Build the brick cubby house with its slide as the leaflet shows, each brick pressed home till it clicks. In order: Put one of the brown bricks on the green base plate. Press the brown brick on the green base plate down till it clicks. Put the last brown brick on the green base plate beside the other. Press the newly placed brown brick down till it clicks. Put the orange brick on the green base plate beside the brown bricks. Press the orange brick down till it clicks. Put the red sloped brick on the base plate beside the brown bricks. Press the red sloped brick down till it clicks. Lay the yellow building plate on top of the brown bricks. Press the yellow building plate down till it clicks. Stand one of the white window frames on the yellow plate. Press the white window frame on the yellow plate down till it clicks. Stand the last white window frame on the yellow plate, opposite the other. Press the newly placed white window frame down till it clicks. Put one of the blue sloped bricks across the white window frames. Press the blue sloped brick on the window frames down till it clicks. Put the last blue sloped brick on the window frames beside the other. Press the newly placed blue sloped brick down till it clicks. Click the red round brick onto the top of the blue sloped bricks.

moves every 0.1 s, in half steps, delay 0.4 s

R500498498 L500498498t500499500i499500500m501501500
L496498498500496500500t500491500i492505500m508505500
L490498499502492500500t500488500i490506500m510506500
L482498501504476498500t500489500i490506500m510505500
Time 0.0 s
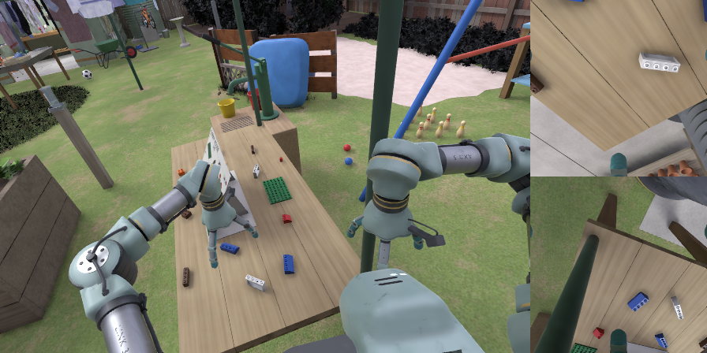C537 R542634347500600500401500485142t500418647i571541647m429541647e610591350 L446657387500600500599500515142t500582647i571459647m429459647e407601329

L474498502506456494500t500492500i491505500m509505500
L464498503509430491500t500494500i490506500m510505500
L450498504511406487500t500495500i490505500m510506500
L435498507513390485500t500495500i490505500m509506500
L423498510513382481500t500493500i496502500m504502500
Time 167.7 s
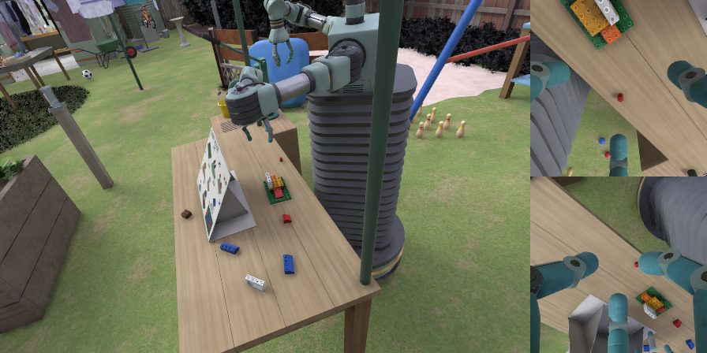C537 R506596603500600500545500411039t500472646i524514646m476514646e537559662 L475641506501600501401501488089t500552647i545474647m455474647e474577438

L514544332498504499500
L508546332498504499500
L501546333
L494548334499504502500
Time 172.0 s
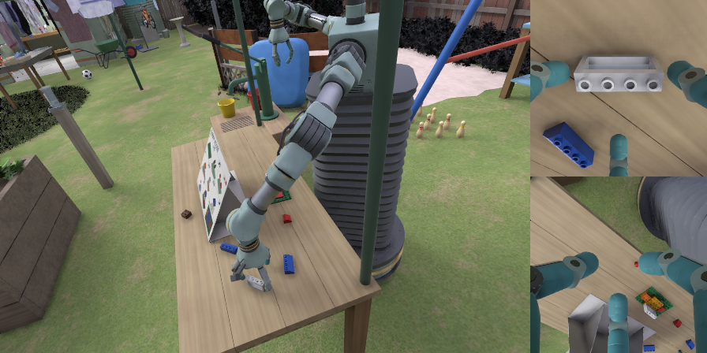C537 R506596603500600500545500411039t500472646i524514646m476514646e538559662 L464693380500600501400500499089t500552647i545474647m455474647e513588402

hold
Lt500496500i497502500m504502500
Lt500488500i490506500m510506500
Lt500488500m510506500
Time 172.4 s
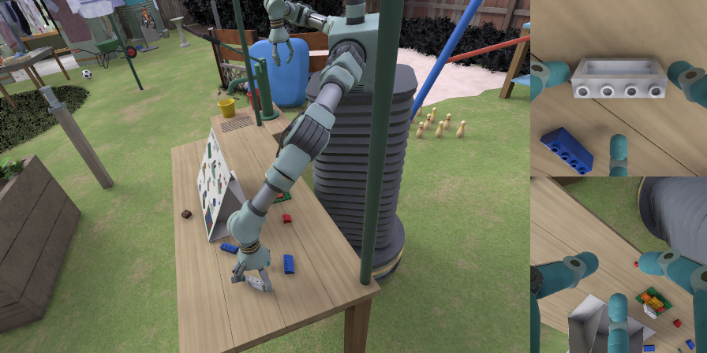C537 R506596603500600500545500411039t500472646i524514646m476514646e538559662 L464695380500600501400500499089t500552647i545474647m455474647e512589402

Lt500498500i498501500m503501500
Lt500497499i495504499m505503499
hold
Lt500494499i494505499m505503499
Lt500494499i494505499m504502499
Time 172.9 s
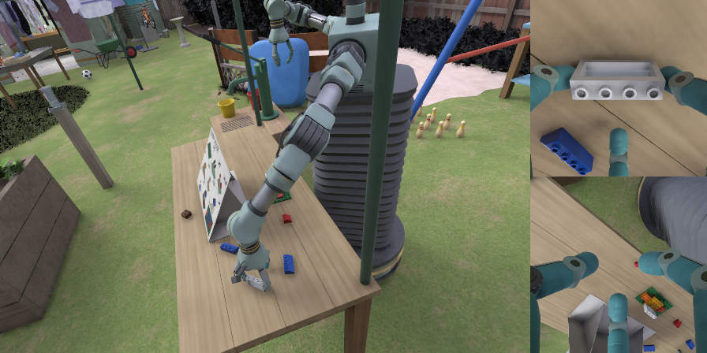C537 R506596603500600500545500411039t500472646i524514646m476514646e538559662 L464695380500600501400500499071t500543647i538477647m464479647e512589402

hold
Li495506499
hold
hold
L503494504
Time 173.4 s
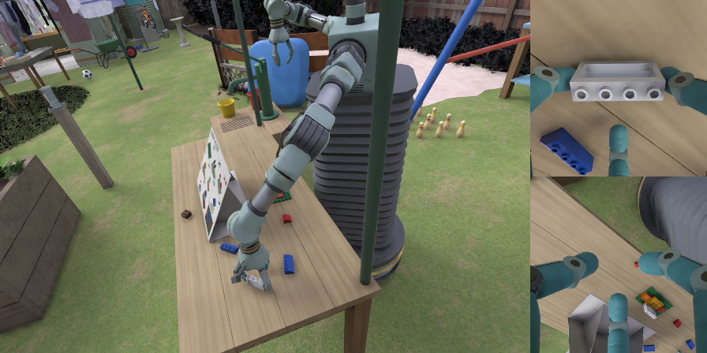C537 R506596603500600500545500411039t500472646i524514646m476514646e538559662 L464695380500600501400500499066t500543646i537477647m469482646e512589402

L503490504
L503482504
L502472501
L501450503500502500500i495508499
L499426506500506500500
L495390515500512500500
L493362523500518500500
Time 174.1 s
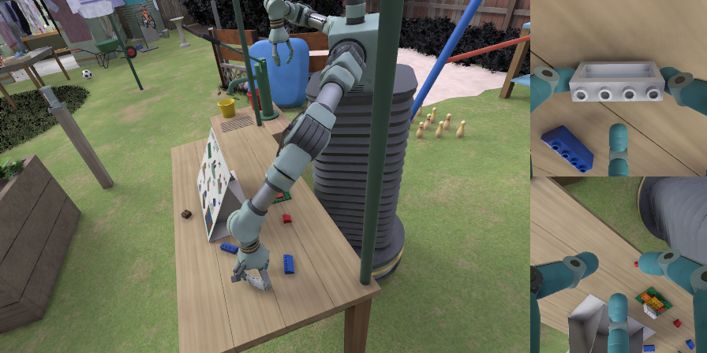C537 R506596603500600500545500411039t500472646i524514646m476514646e538559662 L464694380500600501400500499065t500542646i537477647m470482645e513589402

L490344535500520500500
L488338545500522500500
L485338555500522500500
L483340565500522500500
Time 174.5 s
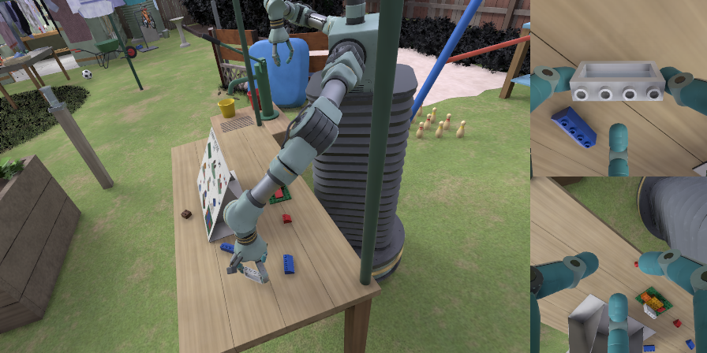C537 R506596603500600500545500411039t500472646i524514646m476514646e538559662 L463683381500600501400500502065t500543646i537477647m470482645e517584399

L482346576500522500500
L482352586500522500500
L485360599498522499500
L487370609498520499500
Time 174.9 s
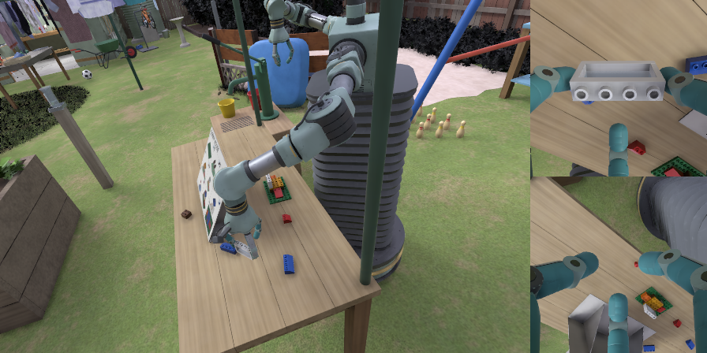C537 R506596603500600500545500411039t500472646i524514646m476514646e538559662 L461659388500600501401500514065t500543646i537477647m470482645e526576395

L491382624500522500500
R504498502 L495396634500520500500
L502416647500522500500
L509438656500522500500
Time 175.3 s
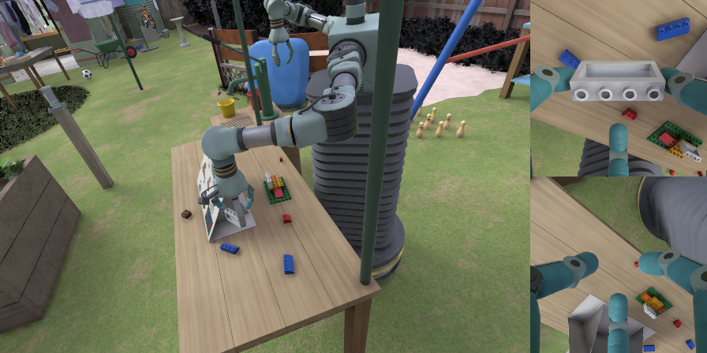C537 R506596603500600500545500411039t500472646i524514646m476514646e538559662 L458638400500600500403500525065t500543646i537477647m470482645e528574395

L519466661500522500500
L528490663500522500500
Re498502499 L537518661500522500500e437508530
L544540655501522498500
